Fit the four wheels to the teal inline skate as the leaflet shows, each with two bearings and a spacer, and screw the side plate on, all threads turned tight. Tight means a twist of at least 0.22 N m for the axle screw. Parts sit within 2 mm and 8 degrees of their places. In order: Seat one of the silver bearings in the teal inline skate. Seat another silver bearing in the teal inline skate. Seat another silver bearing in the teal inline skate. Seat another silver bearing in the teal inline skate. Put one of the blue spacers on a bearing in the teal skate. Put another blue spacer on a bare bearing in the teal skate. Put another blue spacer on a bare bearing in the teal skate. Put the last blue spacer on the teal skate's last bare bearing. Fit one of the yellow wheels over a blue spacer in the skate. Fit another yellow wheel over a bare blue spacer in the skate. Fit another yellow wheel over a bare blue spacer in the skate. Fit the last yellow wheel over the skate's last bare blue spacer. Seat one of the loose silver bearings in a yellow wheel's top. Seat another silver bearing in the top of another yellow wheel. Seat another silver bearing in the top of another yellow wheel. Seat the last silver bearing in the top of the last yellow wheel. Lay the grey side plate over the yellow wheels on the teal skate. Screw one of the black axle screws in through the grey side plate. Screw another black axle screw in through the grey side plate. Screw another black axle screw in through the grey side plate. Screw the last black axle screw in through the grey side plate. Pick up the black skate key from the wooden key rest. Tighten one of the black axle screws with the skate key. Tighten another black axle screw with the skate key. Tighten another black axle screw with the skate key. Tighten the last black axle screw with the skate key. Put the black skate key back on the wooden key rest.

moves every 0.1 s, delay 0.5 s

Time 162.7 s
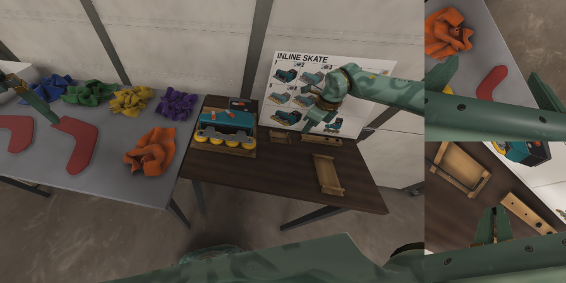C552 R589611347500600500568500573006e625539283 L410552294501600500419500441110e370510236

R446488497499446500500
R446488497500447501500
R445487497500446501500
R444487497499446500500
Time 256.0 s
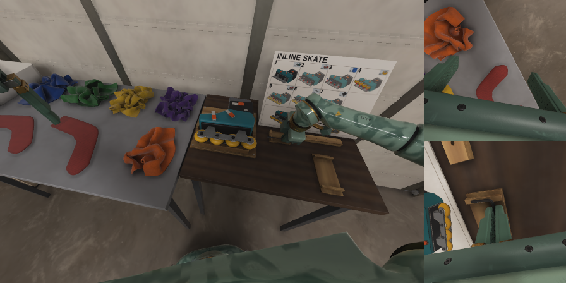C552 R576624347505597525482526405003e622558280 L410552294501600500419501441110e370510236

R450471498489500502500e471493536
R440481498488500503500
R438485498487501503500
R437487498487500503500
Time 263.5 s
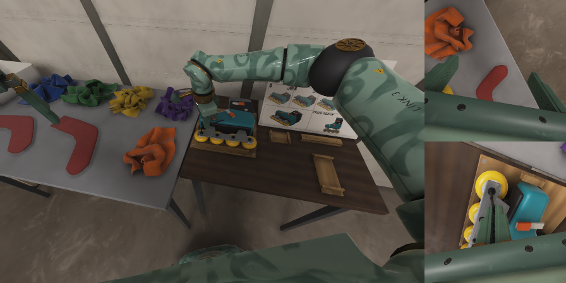C552 R495603346502600504463497593003e559532316 L410552294501600500419501441110e370510236

R494500491501559501500
R492500493501559500500
R490500494501558500500
R490500497501557500500
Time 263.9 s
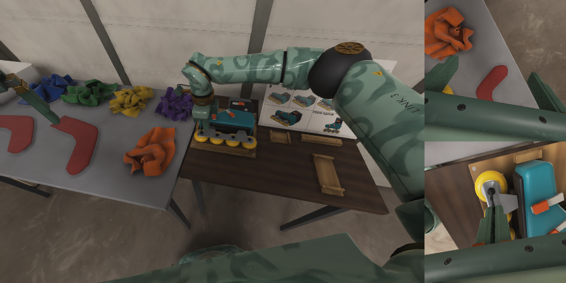C552 R495603342505600502527497596003e560534316 L410552294501600500419501441110e370510236

R490500499501558501500
R490500501501558501500
R490501503501558501500
R491500506500558500500e493516496
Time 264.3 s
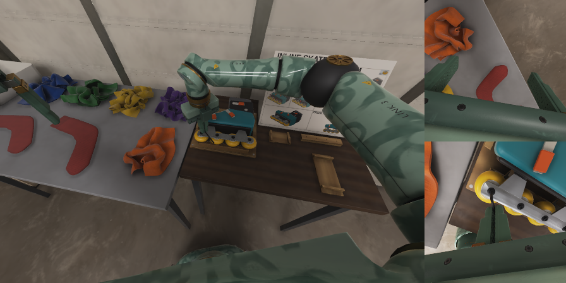C552 R492603339505600498590497543003e558539316 L410552294501600500419501441110e370510236

R493500507500558500500
R495501508501558500500
R497501509501556500500
R499501509501549501500e499505499
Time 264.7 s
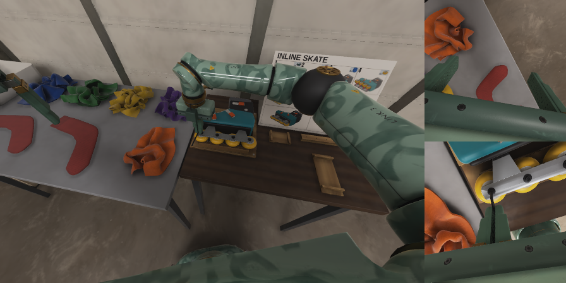C552 R488603339502600496592497460003e555544315 L410552294501600500419501441110e370510236

R500501507501542501500e500503500
R501501505501533500500
R501501504500526500500
R501500502500515500500
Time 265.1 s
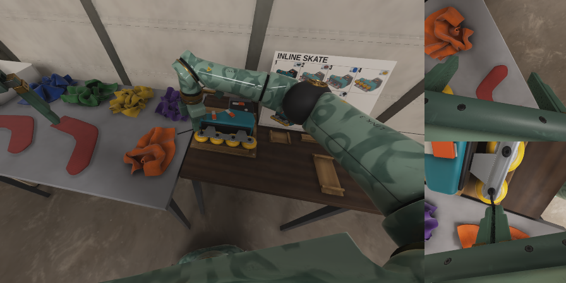C552 R485603342498600496531497405003e552549314 L410552294501600500419501441110e370510236

R501500501500506500500
R501500500500502500500
hold
hold
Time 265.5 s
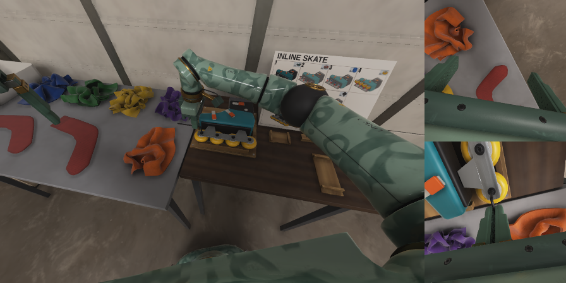C552 R484603345496600498475497403003e552551313 L410552294501600500419501441110e370510236

hold
R500500498500489500500
R500500496500478500500
R500500496500482500500
R500500498500492500500
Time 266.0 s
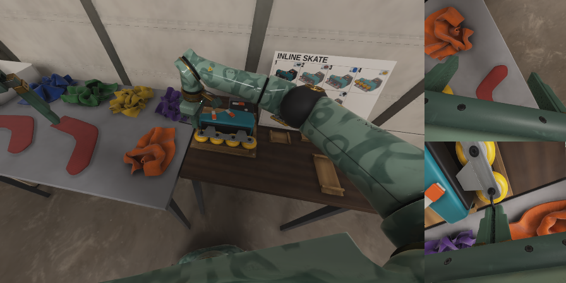C552 R484603345496600498467497406003e552552313 L410552294501600500419501441110e370510236

R500499499
R500497499500499500500
R500494499
R501493499
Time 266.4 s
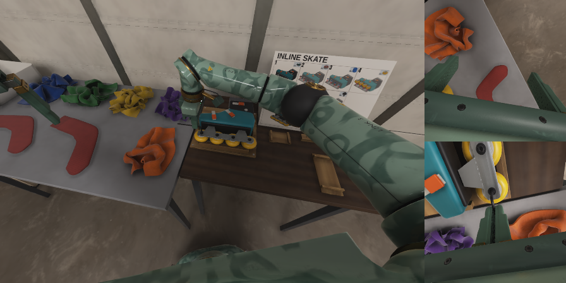C552 R484603345496600498486497401003e552551313 L410552294501600500419501441110e370510236

R500495499
hold
hold
hold
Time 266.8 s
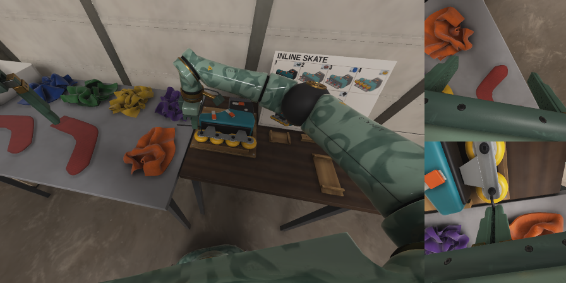C552 R484602344496600497490497401003e552550313 L410552294501600500419501441110e370510235

R507495499500486500500
R513491499500470500500
R516493499499457500500
R515496499499449499500
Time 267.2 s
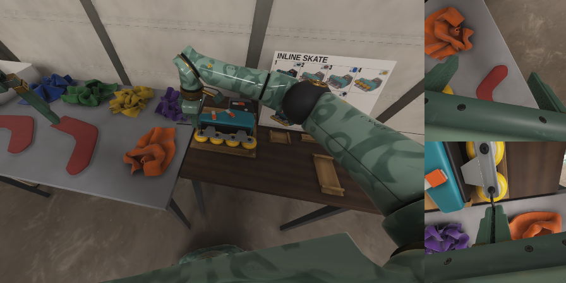C552 R484601344496600497490497401003e552549314 L410552294501600500419501441110e370510236

R514498499499446499500
R512498499499446500500
R512499499500446500500
R512499500500446500500
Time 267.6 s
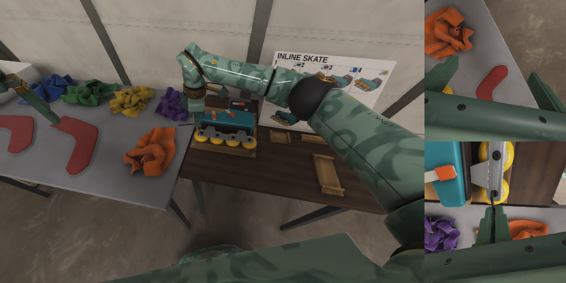C552 R487599344497600497519497402003e555547314 L410552294501600500419501441110e370510236

R512498500499446500500
R512498500499445500500
R511499499500445500500e509492500
R511498499500445500500e510493500
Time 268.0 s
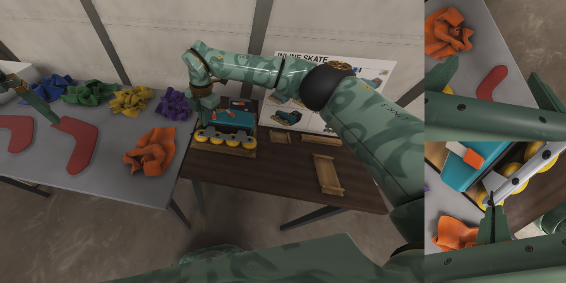C552 R493598344501600495583497444003e559541315 L410552294501600500419501441110e370510236

R512499500500446500500
R511499500499446500500
R512498500499446499500
R512498500500446499500
